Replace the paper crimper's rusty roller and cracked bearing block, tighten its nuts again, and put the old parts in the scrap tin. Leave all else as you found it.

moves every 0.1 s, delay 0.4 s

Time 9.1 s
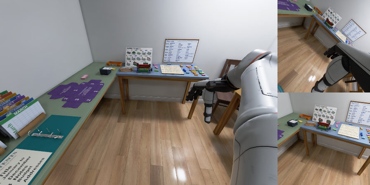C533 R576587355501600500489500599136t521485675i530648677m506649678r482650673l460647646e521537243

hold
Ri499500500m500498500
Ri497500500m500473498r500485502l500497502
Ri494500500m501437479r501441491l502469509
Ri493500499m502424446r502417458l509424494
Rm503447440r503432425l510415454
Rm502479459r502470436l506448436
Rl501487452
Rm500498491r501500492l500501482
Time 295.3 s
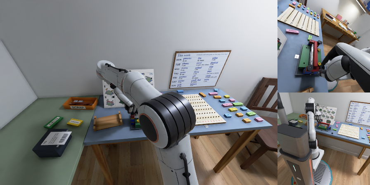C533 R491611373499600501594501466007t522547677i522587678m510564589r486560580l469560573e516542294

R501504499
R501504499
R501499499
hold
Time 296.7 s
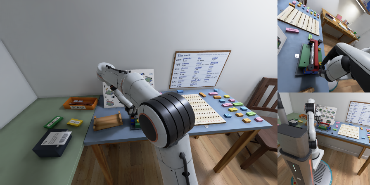C533 R491614373500600501594500466011t525543677i522589678m509562588r485559580l469559573e516542294

Rm500499501r500498501l501499501
Ri502500500m500499501
Rm500499501
Rm500499501r500498501l502499501
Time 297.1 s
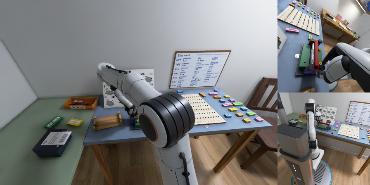C533 R491614373500600501594500466015t529540677i523592678m508559589r486556582l469557574e516542294

Ri502500500m500499501
Rm500499501
Rt500501500l502499501
R501499496i504500500l502498502
R504499482
R508499472
R513498498500500500500
R514499530t499506500
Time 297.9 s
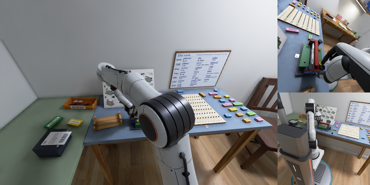C533 R491614373500600500594500466013t529540677i527592678m508557591r486553584l471555576e516542294

R499500537t504509499
R480501520t510518497
R472500487t504506499
R480499464t500497501i501491499
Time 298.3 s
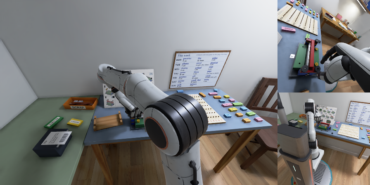C533 R495614375500600500594500466016t526537678i530592678m508557591r486553584l471554577e518541292

R503498463t497493501i500488498
R523499481i499481496
R530499514t499497500i499495499
R520499537i500504501
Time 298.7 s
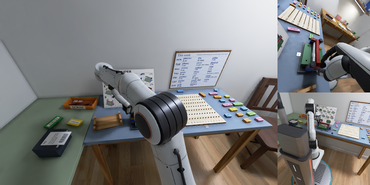C533 R486614370500600500594500466011t531546676i531599679m508557591r486553584l471554577e514542293

R499500537t507503500i500508502
R479501519t513514498i500506501
R473500487t504505499i500503500
R481500465t499500500i501494498
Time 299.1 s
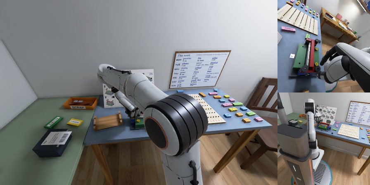C533 R495614373499600500594501466017t523533678i530585677m508557591r486553584l471554577e518541293

R503498463t496497501i500489497
R523498481t496497501i498480495
R530499514i499495499
R520500537t499499500i500504502
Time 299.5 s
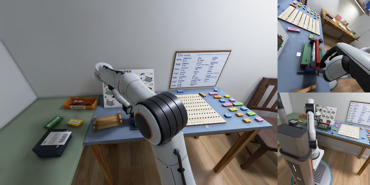C533 R486614370500600500594500466013t533543677i531599679m508557591r486553584l471554577e514542293

R499500538t507503499i501508503
R479501519t513514496i500506501
R473500487t504505498
R481500465t499500500i501493498
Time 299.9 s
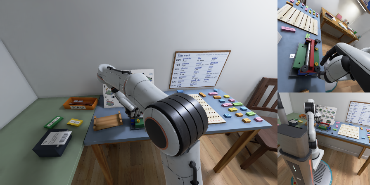C533 R495614373499600500594501466017t523533678i529586677m508557591r486553584l471554577e518541293

R503498464t496496501i500489497
R523498481t497497501i499481495
R529499514t498498501i499495500
R521500537i500504502
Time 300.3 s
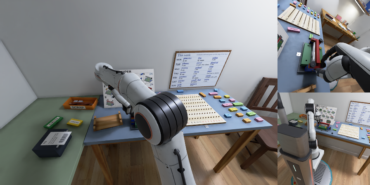C533 R486614370500600500594500466013t532544676i531599679m508557591r486553584l471554577e514542293

R499500537t506504500i500508503
R479501519t511514498
R472500487t504505499i500503500
R480500464t499500500i501493498
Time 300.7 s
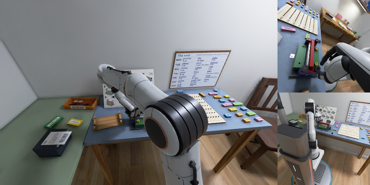C533 R495614373499600500594501466017t524533678i530586677m508557591r486553584l471554577e518541293

R503498463t496496500i499490496
R524498482i499482495
R530499514i499496499
R521500537i500504502
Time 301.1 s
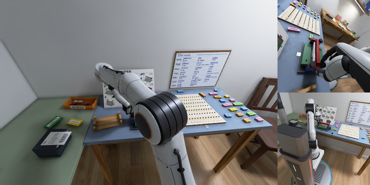C533 R486614369500600500594500466013t532544677i531599679m508557591r486553584l471554577e514542293

R499500538t506504500i500507503
R479501520t512515498
R472500486t504505499i500502500
R480499464t499500500i501493498
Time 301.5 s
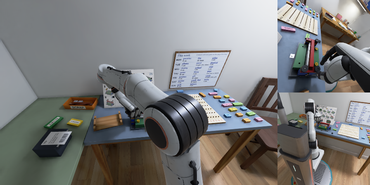C533 R495614373499600500594501466018t523533678i529587676m508557591r486553584l471554577e518541293

R503498463t496496501i500489497
R524499482i499480495
R529500514i499495499
R520499537t499499500i499504502
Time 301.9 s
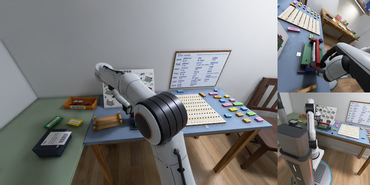C533 R486614370500600500594500466013t532544676i531599679m508557591r486553584l471554577e514542293

R499500537t506504499i500509503
R481501521t512514497
R484500495t504505499
R499499480t499500500i501493498
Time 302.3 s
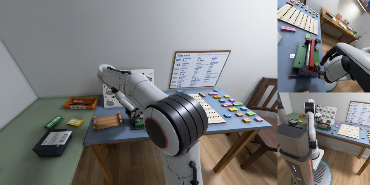C533 R494614373499600500594501466017t523533678i529585677m508557591r486553584l471554577e518541293

R505498483t496496501i501494498
R503498493i500498499
Ri500501500
Rt499499500
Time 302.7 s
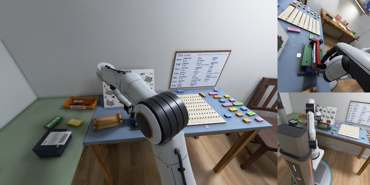C533 R490615373500600500594500466010t532544676i530592678m508557591r486553584l471554577e515542294

R501500497i500502501
R505500486
R509499479
R514498503
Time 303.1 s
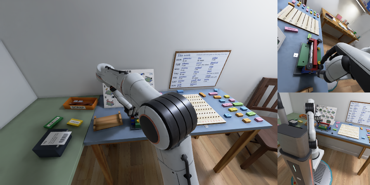C533 R490614371500600500594500466012t529541677i530590677m508557591r486553584l471554577e516541293

R514499532t500503500
R498500536t506509499
R479501519t512517497
R473500487t504505499
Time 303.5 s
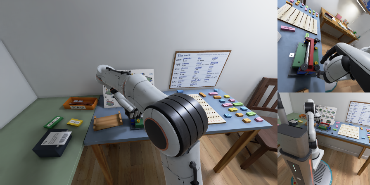C533 R493614368499600501594501466017t524536678i530592678m508557591r486553584l471554577e519540290

R481499464t499498500i500490498
R503498463t496494501i499486496
R523499481t497495501i498479494
R529499514i499496499
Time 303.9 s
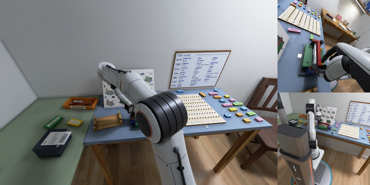C533 R487615373501600500594499466011t533546676i531600680m508557591r486553584l471554577e513544296

R520499537i500506502
R499500537t506503499i501510503
R479501519t511513497
R472500487t503505499i500503501
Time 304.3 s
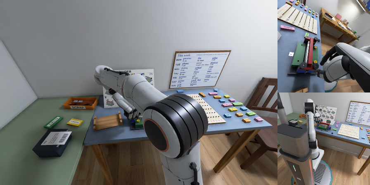C533 R493614368499600501594501466010t524537678i529581675m508557591r486553584l471554577e519540290

R481500465t499500500i500494499
R503499463t496497501i499489498
R523498480t497497501i499479495
R529499513i500494498
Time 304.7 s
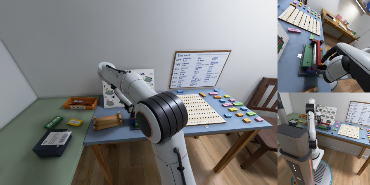C533 R488615375500600500594499465012t533544676i531597679m508557591r486553584l471554577e513544296

R521500537i500504501
R499500538t506503499i500509502
R479501520t513513497
R472500487t504505499i500503501
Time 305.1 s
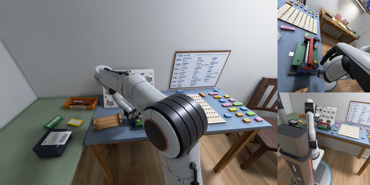C533 R493614368499600501594501466011t524538678i530582676m508557591r486553584l471554577e519540290

R481500465t499500500i501494499
R503499463t496497501i500489498
R523499481t497497501i499480495
R529499514i499495499
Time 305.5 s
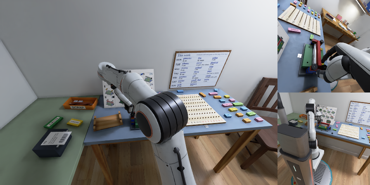C533 R488615375501600500594499466012t533544676i530597679m508557591r486553584l471554577e513544296

R520499537i500504501
R498500537t507504499i500508502
R479501520t511514497i500506501
R473500487t503505499
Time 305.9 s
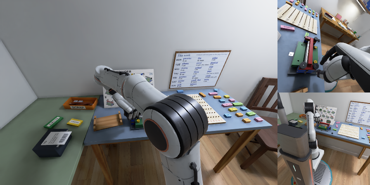C533 R493614368499600501594501466012t523537678i530583676m508557591r486553584l471554577e518540290

R480499464t499501500i501493499
R503499463t496497501i500488498
R523499481t497497501i499480495
R529499514i499495498
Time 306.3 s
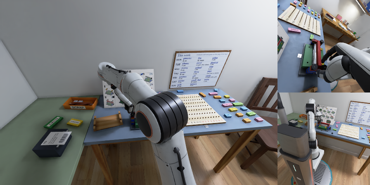C533 R487615373501600500594499466013t533544676i531600680m508557591r486553584l471554577e513544296

R521499537i499504501
R499500537t506503499i500509502
R479501520t512513497
R473500487t504504499i501503501
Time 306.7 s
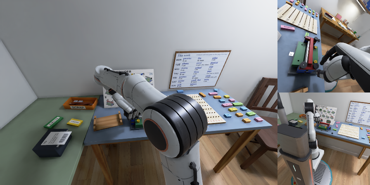C533 R493614368499600501594501466011t524538678i530582675m508557591r486553584l471554577e518540290

R481500465t499500500i501494499
R503499463t496497501i500489499
R523499482i498481496
R529499514i499495499
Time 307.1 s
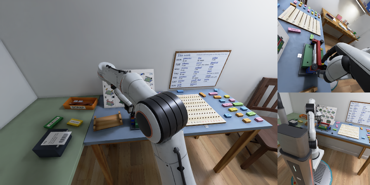C533 R488615375500600500594499465012t533544676i531597679m508557591r486553584l471554577e513544296

R521499537t499499500i499504500
R499500537t507504499i500508501
R481501521t512514497i500505501
R484500495t504505499i501502501
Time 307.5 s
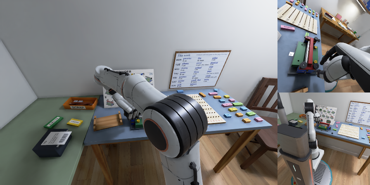C533 R493615368499600501594501466012t523537678i530583676m508557591r486553584l471554577e519540290

R499499480t500501500i501493499
R504498482t496497501i501493499
Rt497497501i500498499
R501500499i500501500
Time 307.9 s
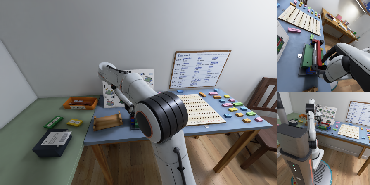C533 R490615376500600499594500465010t533544676i530594679m508557591r486553584l471554577e514544297

Ri499504500
Rt499499500
R502499497i500501500
R505499486
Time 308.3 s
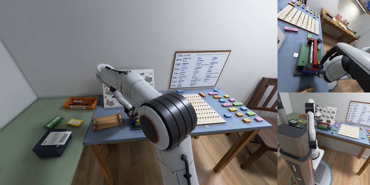C533 R490615371500600500594500466011t530541677i530590678m508557591r486553584l471554577e516542293

R509499479
R514498502
R515499532t500503499
R498500536t506509499
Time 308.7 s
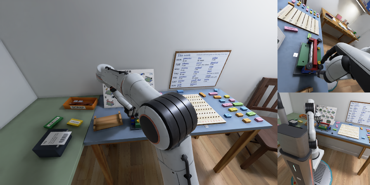C533 R491615369500600500594500466014t529539677i530592678m508557591r486553584l471554577e517541291

R480500520t513518497
R473500487t505506499
R481499464t500498500i500491499
R503498464t496494501i499488498
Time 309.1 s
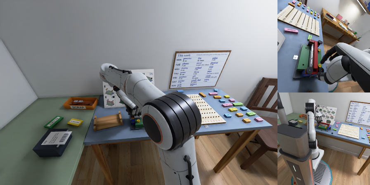C533 R494615376499600500594500466014t528540677i530592678m508557591r486553584l471554577e516543296

R523499481t496495501i498482496
R530500513t498497501i500497499
R520499537i500505501
R498500537t508502500i501507502
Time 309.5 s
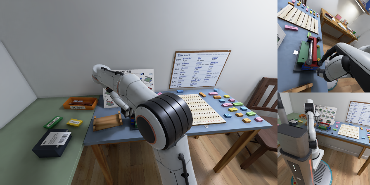C533 R487615367500600501594500466009t531543676i530589678m508557591r486553584l471554577e516541290

R480500522t522511498i500505501
R473500488t509506498
R481499465t499501500i500494499
R503499464t493498501i499489498
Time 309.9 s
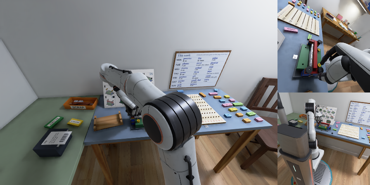C533 R493615376499600500594501466014t527538678i530589678m508557591r486553584l471554577e516543295

R522499479t494497501i498480495
R529499513i499495498
R521499537t499499500i500504501
R499500537t506504499i501508502
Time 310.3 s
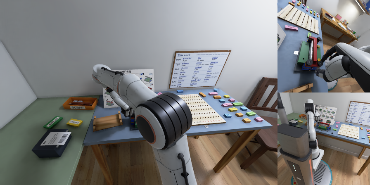C533 R488615367500600501594500466011t532542677i530591678m508557591r486553584l471554577e516540290

R482500522t516514497i501506502
R484500496t506506499
R499499480t499500500i501495499
R505498482t495497501i501495499
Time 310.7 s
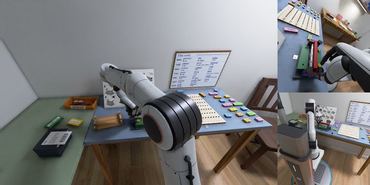C533 R494615376499600500594501466013t528538677i529589677m508557591r486553584l471554577e516543295

Rt496497501i500499500
hold
Rt499499500
R501498500t492496500i494504500m501504515r500502507l499502507
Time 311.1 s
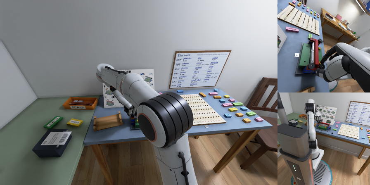C533 R491615372500600501594500466010t531542677i530591678m508557591r486553584l471554577e516541293

R501487499i491505500
R505477498501499500500r500502505l500501505
R519477497501497500500i498502500m500501502r500501502l500500502
R534484495500495500500i499500500m500501500r500501502
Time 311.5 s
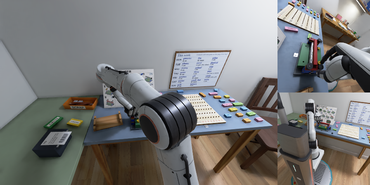C533 R491615372500600500594500466014t527540677i529592678m508558595r486553586l470554579e516542293

R545491494499493500500m500501500
R550496493500492500500r500501502
R553499493500492499500r500501501
R552499492500492499500
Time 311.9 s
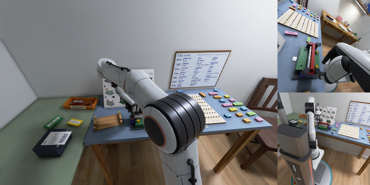C533 R498606371500600501595501470020t522537677i522596678m509561605r486555592l469555584e521539288

R552500493500492499500
R552499493500492499500
R552499493500492499500
R553500493500492498500
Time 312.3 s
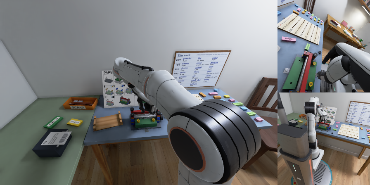C533 R523605367498600500599502484021t522537677i521596678m509562605r486557594l469555584e531535275

R553502493501493498500
R549507494501493498500
R533523495500492498500
R519539497500492498500
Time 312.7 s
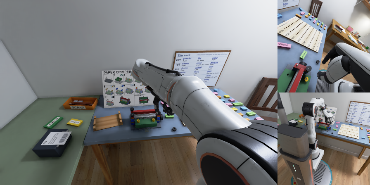C533 R543605365498600500600502495021t522537677i521596678m509562605r486557594l469555584e537534262

R507542499501495498500
R502537500501497499500
R500530500
R500523500
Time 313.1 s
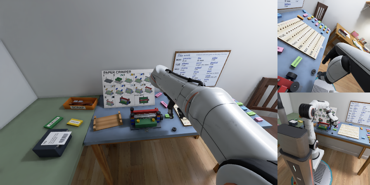C533 R558615363499600499600501507021t522537677i521596678m509562605r486557594l469555584e537534255

R499512500
hold
R500499499500499500500
hold
